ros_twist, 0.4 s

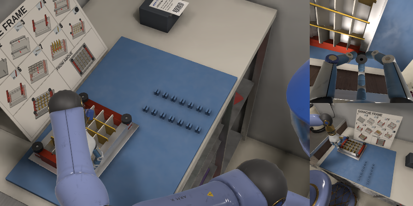R 481 53 882, 0 0 -100, -96 29 0, 25, tips 0 -20 145, 17 10 146, -18 11 146. Base. Camera 6 505 1912, 31 -55 -78, -88 -48 -2

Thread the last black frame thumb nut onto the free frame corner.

twist: {linear: {x: -0.001, y: -0.001, z: -0.013}, angular: {x: 0.00, y: 0.00, z: -0.42}}
gripper: {position: 0.010}
thumb: {thumb_x: 0.000, thumb_y: 0.003, thumb_z: -0.001}
index: {index_x: -0.006, index_y: -0.005, index_z: -0.004}
middle: {middle_x: 0.008, middle_y: -0.004, middle_z: -0.004}
cmd_vel: {linear: {x: 0.000, y: 0.000}, angular: {z: 0.000}}
